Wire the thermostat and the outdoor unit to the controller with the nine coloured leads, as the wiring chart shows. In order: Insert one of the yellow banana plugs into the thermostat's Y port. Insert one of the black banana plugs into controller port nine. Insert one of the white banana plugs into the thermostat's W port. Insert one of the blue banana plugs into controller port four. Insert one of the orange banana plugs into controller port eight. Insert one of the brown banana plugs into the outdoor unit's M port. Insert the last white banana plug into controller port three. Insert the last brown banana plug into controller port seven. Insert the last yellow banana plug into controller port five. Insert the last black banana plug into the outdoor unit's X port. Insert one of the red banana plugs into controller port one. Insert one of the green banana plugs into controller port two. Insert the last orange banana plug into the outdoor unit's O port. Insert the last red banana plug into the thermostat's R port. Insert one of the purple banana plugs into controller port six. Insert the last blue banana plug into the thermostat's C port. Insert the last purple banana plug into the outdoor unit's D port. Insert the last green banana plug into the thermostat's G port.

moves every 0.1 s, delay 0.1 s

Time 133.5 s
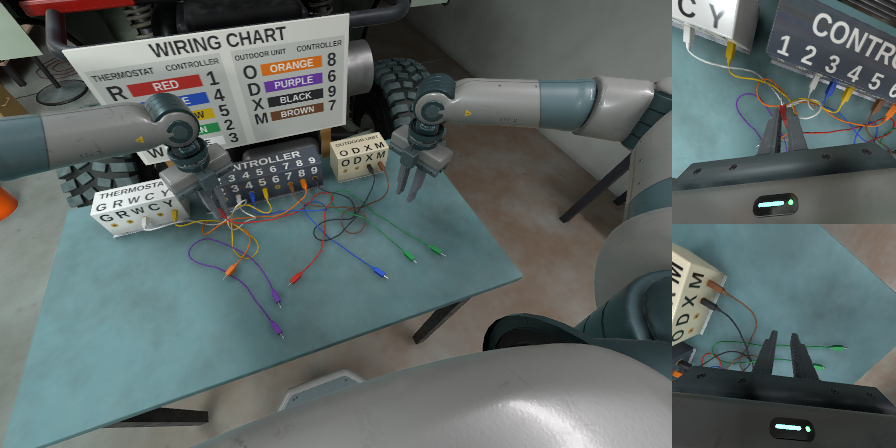C555 R548640368500600501555501417024e627560333 L426640357499600502580500560011e369554295

R535501443499567500500 L474526517501528501500
R535500444499566500500 L484525512501516501500
R533501447500562500500 L493518507
R529500452500556500500 L497512503
R523500461500545500500
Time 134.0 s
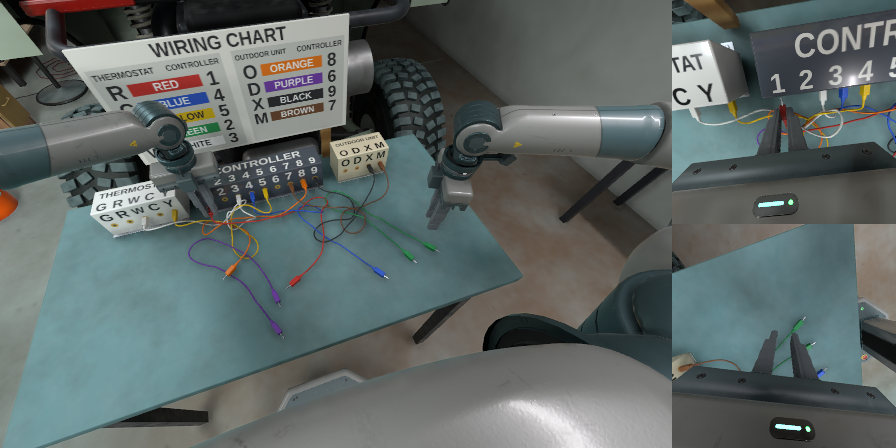C555 R561641347500600500474500403024e642559318 L418648363499600503595500532011e370559295

R516500471499533500500
R510499481499521500500
R506499489499513500500
R503499494 L499500499
hold
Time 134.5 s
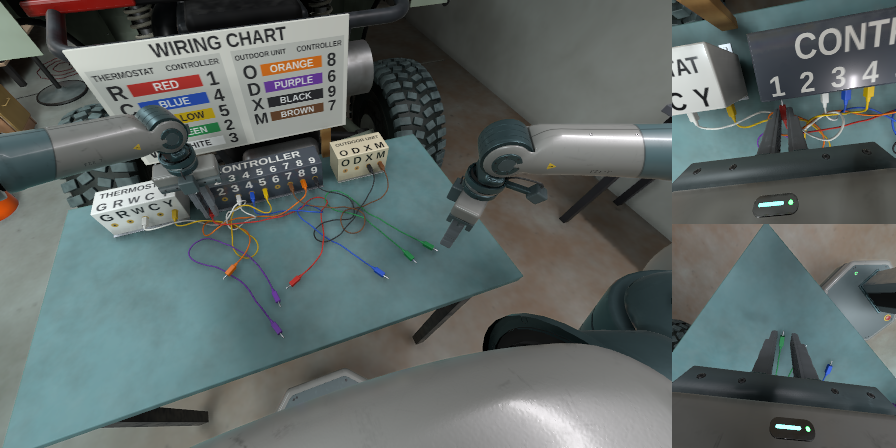C555 R567641338500600500440500420024e646558311 L418649364499600503595500532011e370559295

hold
hold
hold
L499499501
L498499504
L497499507
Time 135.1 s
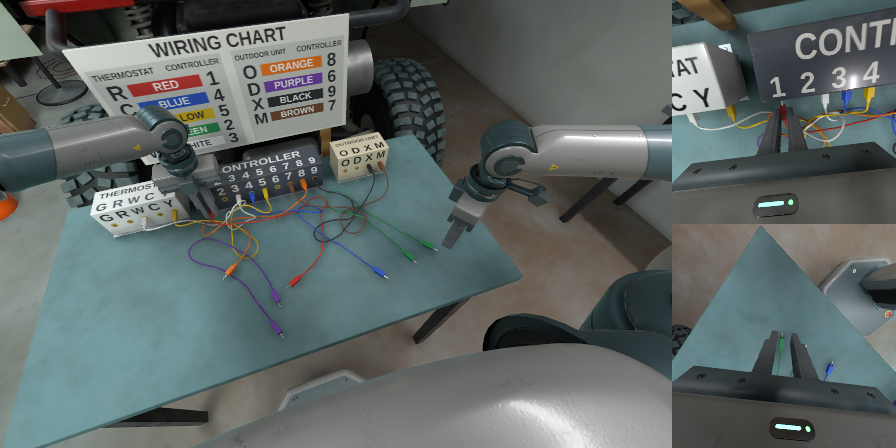C555 R567641338500600500439500421024e646558311 L417649364499600503595500532011e370559296

R499499499 L496499510
R496502501e496498507 L495498514502500500500
R492506504e492502512 L494497517503500501500
R484514511501499500500e485508521 L492496520505500501500
R478523515501498500500e478515528 L492495520506500502500
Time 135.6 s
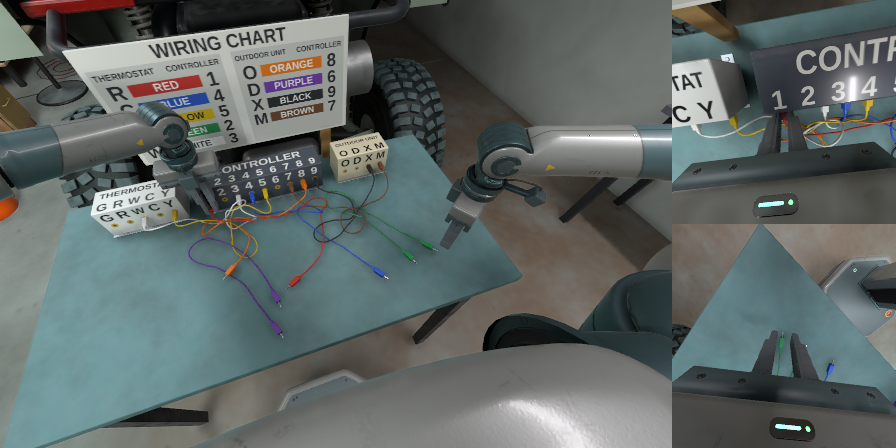C555 R566643339500600500439500421024e645558314 L416650369499600503595500532011e372560297

R477532516e476518529 L493495517
R481538514500498500500
R488536510 L494496512505500501500
R493528506 L496497507504500501500
R497517502 L497498503503500500500
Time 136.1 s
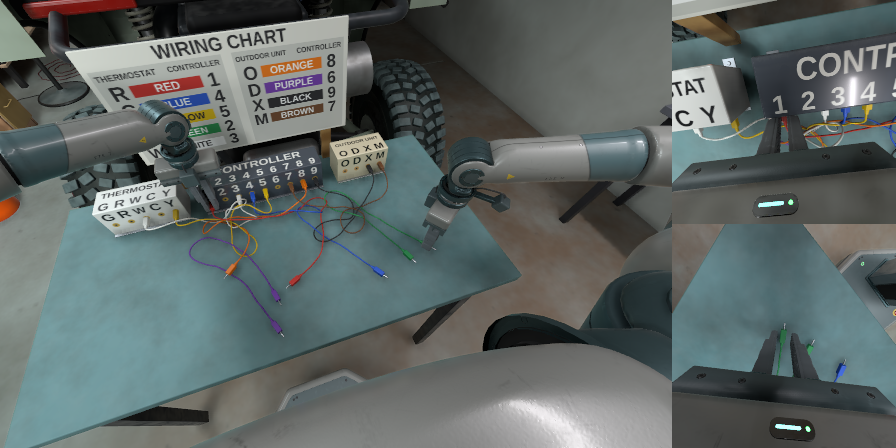C555 R559656345500600500441500420024e637565323 L416650371499600503595500532011e373560299

L498498501502500500500
L498498501
R499500499
hold
R499499499500500500475
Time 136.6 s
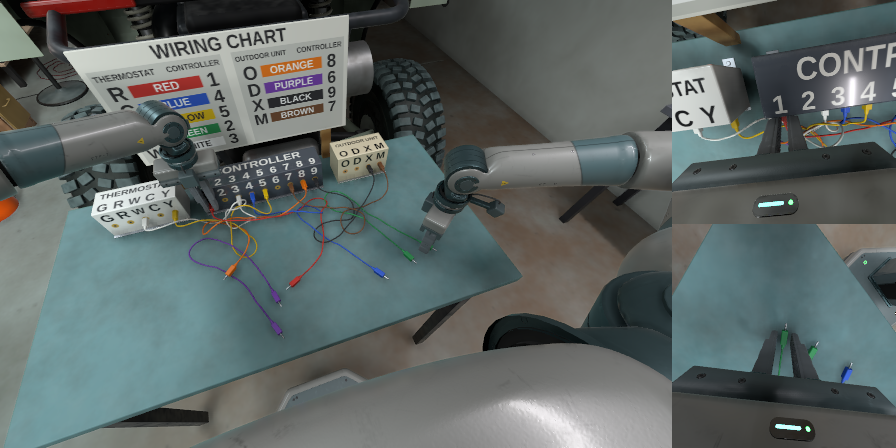C555 R559658344500600500441500420024e637566322 L416650369499600504595500532011e372560298

hold
hold
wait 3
L499498499500500500500
L499498498500500500511
hold
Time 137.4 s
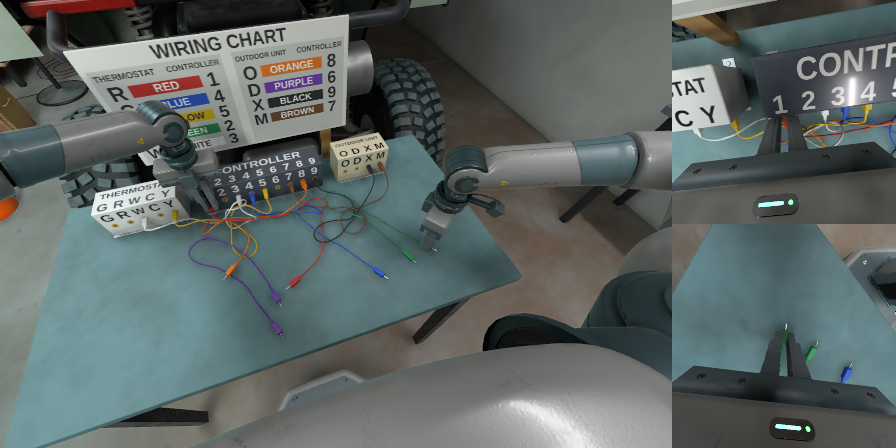C555 R559658344500600500441500420010e637566322 L416650369499600504595500532011e372560297

L500498497500500500500
L501493495499500500500
L502486492
L504474485498497499500
R500498499 L505465477498492499500
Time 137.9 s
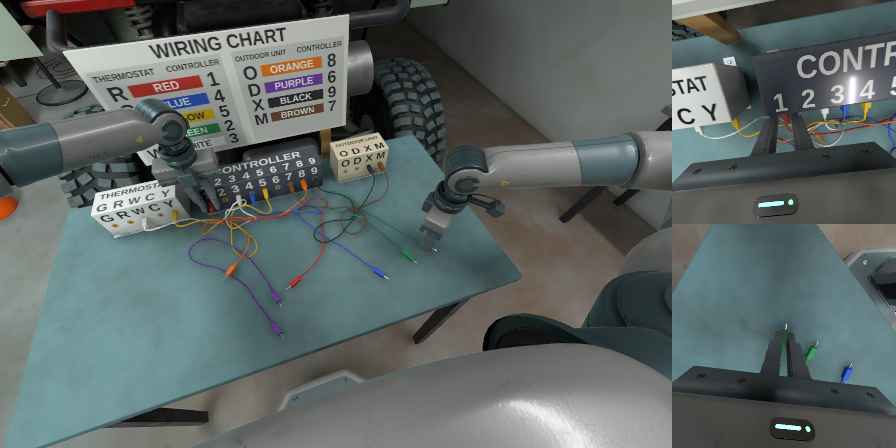C555 R559658344500600500441500420010e637566322 L416647368499600503595500532022e371558297

R500492499 L505466471498479499500
R499483499 L503474467498464499500e485483487
R496468499500498500500 L501485465499449499500
R490454498500495500500 L500492464499439499500
R474449499500486500500 L499497463499433499500
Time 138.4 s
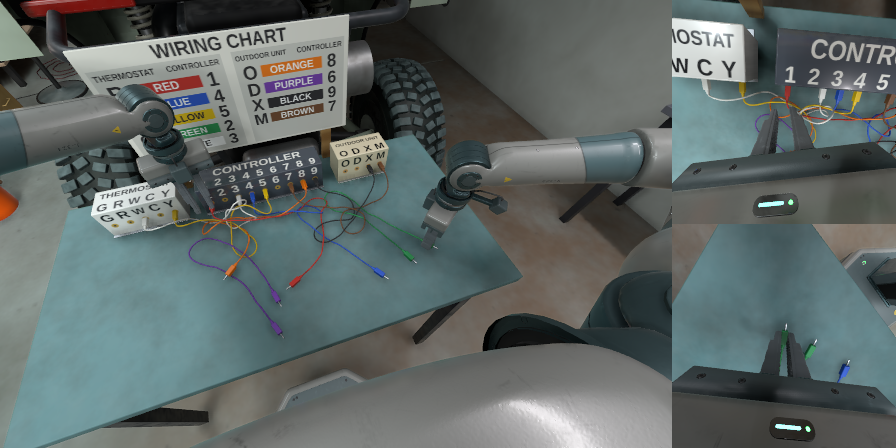C555 R559653344500600500441500419010e638563322 L418637358500600501576500565022e365552291

R456452498500475499500e467492537 L498498464499431499503
R437465499500465499500e448498553 L498499464500430500500
R425477499500458499500e435503560 L498500464500430500500
R418485499500455500500e425505560 L499500464500430500500
R415489498500453500500e418504557 L499500464500429499500
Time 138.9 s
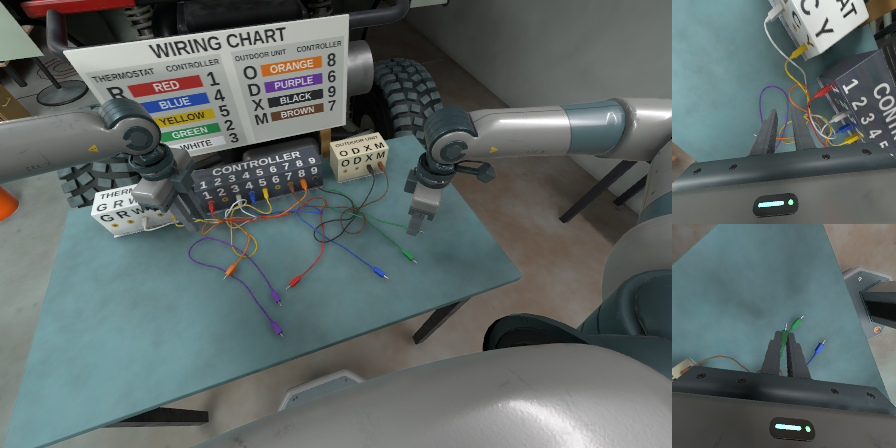C555 R540638344500600500474500403010e621562339 L417637344500600500497499600025e358552284

R415490498500452500500 L499499464500429499500
R414490498500452501500 L499499463500429499500e486501481
R414490498500452501500 L499499463500430500500
R414490498500453501500 L499499464499430500500
R414490498500453501500e411494525 L499499464499430500500
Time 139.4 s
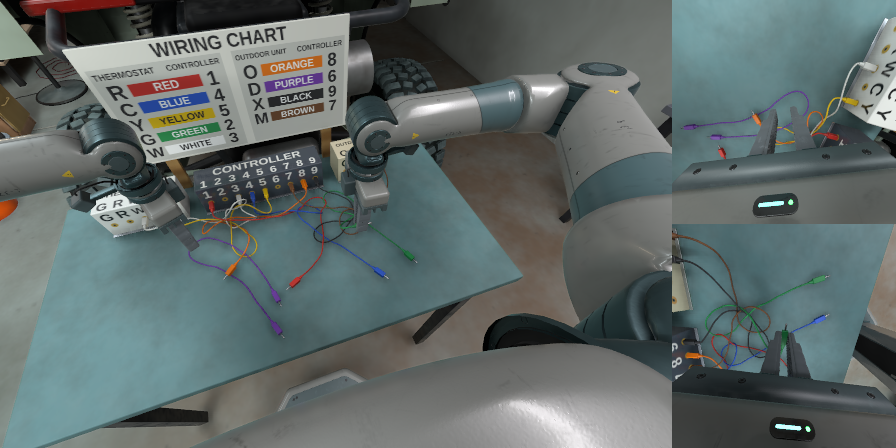C555 R508634344501600500536499407010e588562356 L417636331500600501419499558025e353552276

R414491499500452501500 L499499464500429499500
R414491500501452501500 L499500464500429500500
R415492502501452501500 L500500464500430500500
R415492506501453501500 L500499467500435500500
R416492511501453501500 L500499471500443500500e492506484
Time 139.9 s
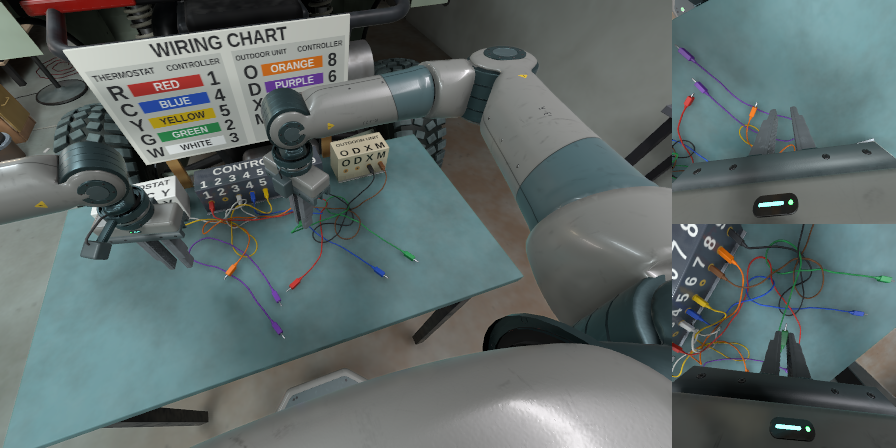C555 R476631345501600500584499446010e555560361 L417637318500600500404500471025e349556268

R417493518501454501500 L500499477500455500500e494503488
R419494525502456501500 L500499484500467500500
R422496535502458501500 L501499489499479500500
R426499542503461501500 L501499493499487500500
R436509544503466501500
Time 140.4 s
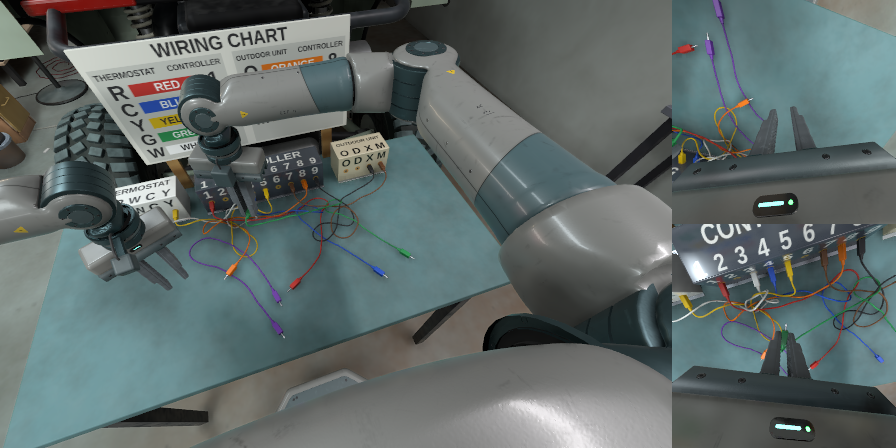C555 R444630353501600500600499501010e526557357 L417637311500600500431500427025e347557264

R448521540503472501500
R466537530502481502500
R481548520
R493547511
R499539506
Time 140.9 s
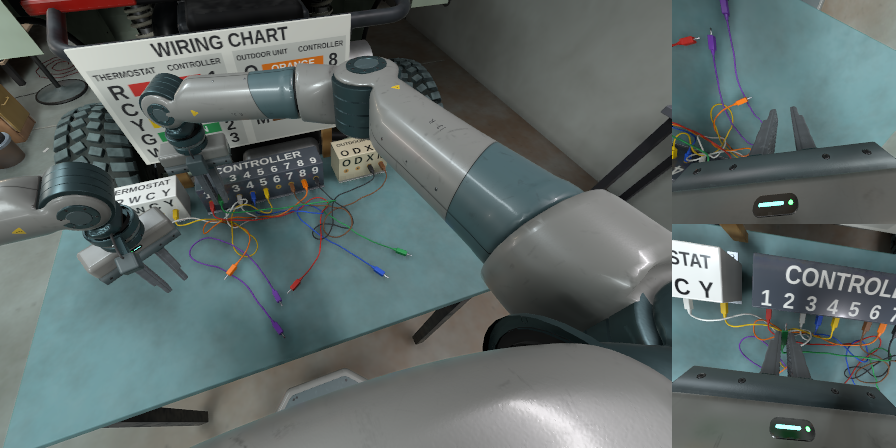C555 R427640365500600502595500531010e512564351 L417637310500600500434500425025e347557264

R500526502
R501515501501500500500
R501508500
hold
hold
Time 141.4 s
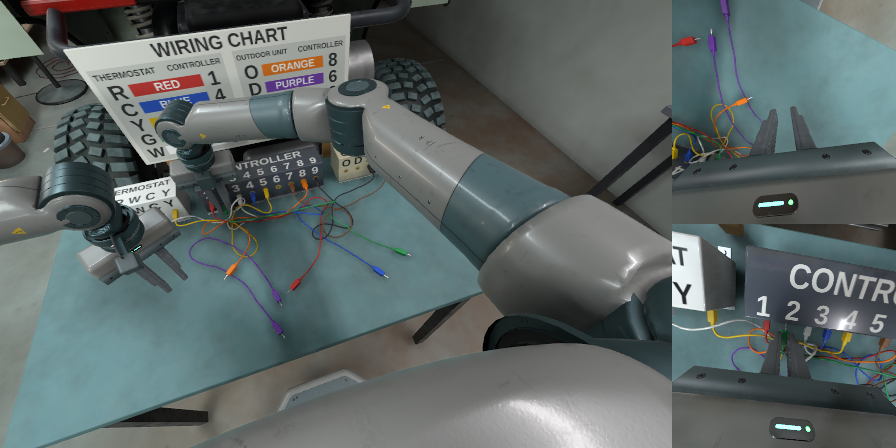C555 R427649367499600503595500532010e511568350 L417637310500600500434500425025e347557264

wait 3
L502499500
R503499500 L503498500
L504498500
R503499500 L503498500
hold
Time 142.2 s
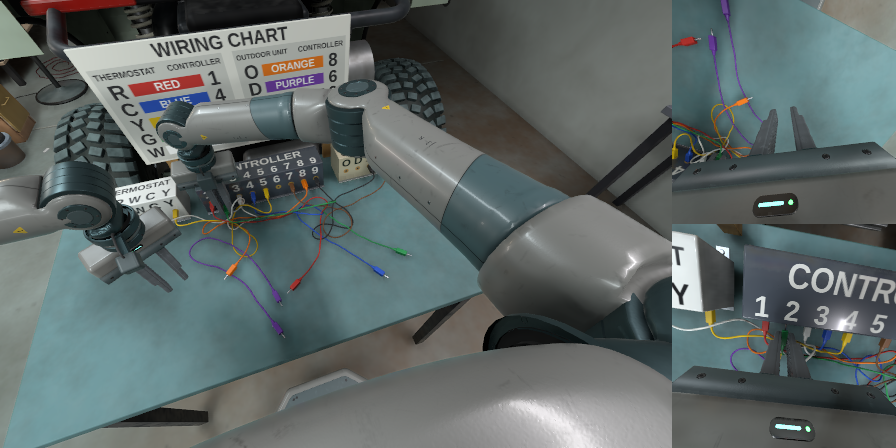C555 R427650367499600503595500532010e511568350 L417637310500600500434500425025e347557265

hold
hold
R501499503
R500498506
R499498509
R497498512
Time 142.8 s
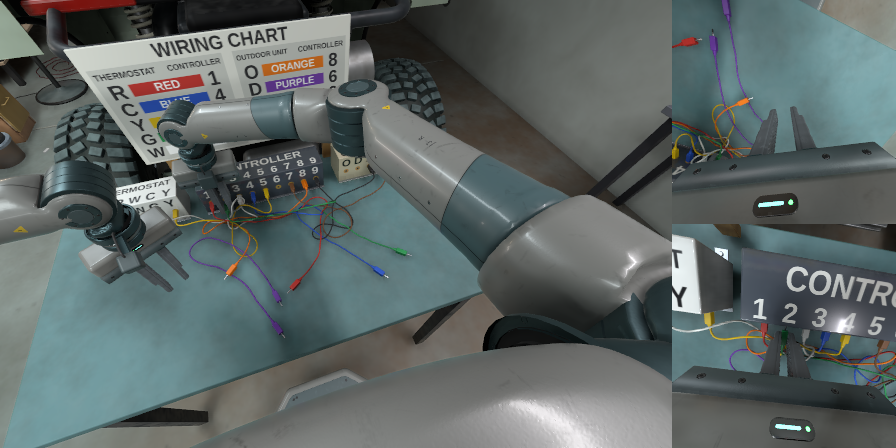C555 R427649368499600503595500532010e510568350 L417637310500600500434500425025e347557265

R496498515502500501500
R495497518503500501500
R494496521505500502500
R494495521506500502500
R495494518
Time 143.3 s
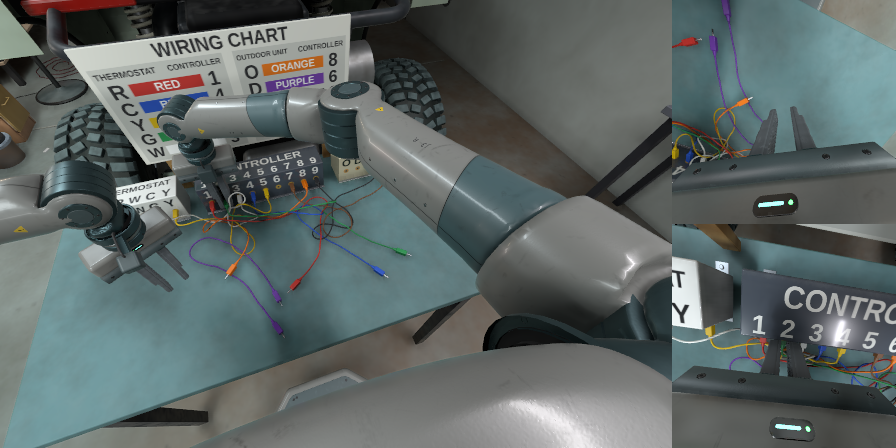C555 R425650373500600503595499532010e507568349 L417637310500600500434500425025e347557265

R496495518
R498496513505500502500
R499497508503500502500
R500498504502500502500
R501498501501500501500
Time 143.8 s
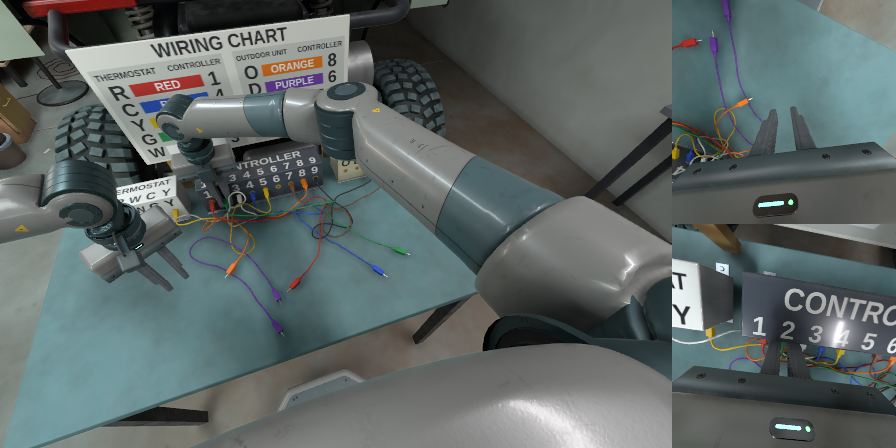C555 R425649374500600504595499532010e506568349 L417637311500600500434500425025e347557266

hold
hold
hold
R501498502
hold
hold
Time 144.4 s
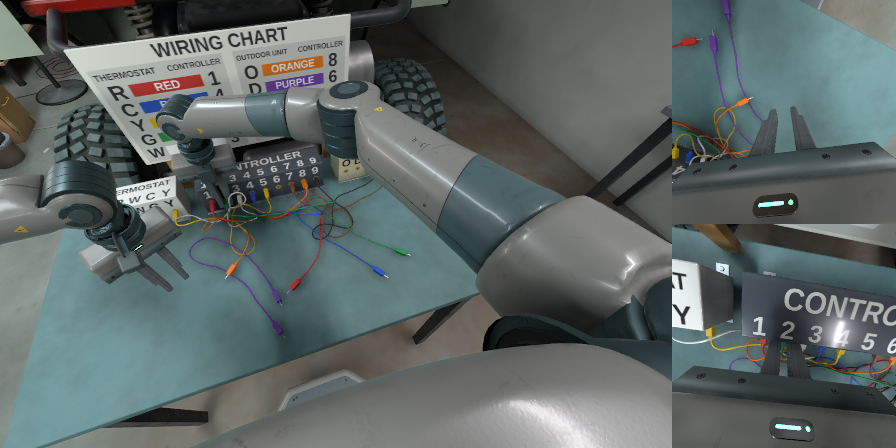C555 R425649373499600504595499532010e507568349 L417637310500600500434500425025e347557265

R501498500500500501500 L497500498500504500500
R502498499499500500511 L491501495501510500500
L480503490501520500500
R502497498 L469504485500530500500
R501492497 L457506480500541500500e481495453
R502484495 L449507477500548500500e480493445
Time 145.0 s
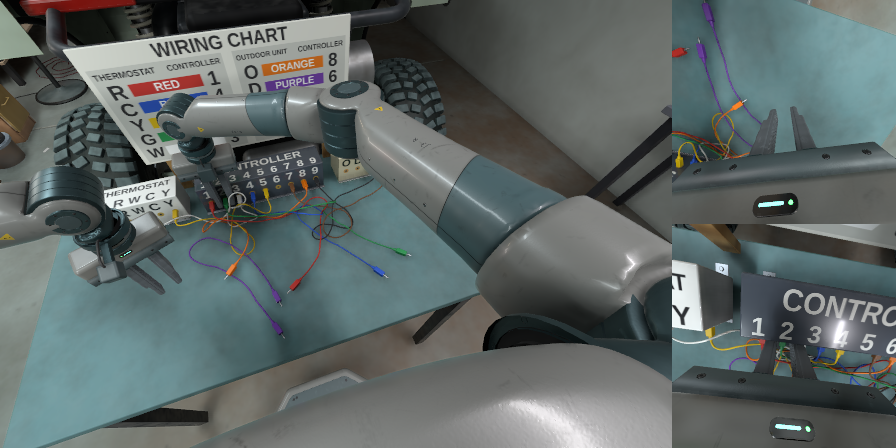C555 R426649373499600503595500532021e508567348 L411638307500600500420500440025e343557256

R504469492499500500500 L449507477500549500500
R505455487498502500500 L453506479500545500500
R507449484497509500500 L464504483500536500500
R508453481497518500500 L474503487500526501500
R508469478498534500500 L484502492500517501500
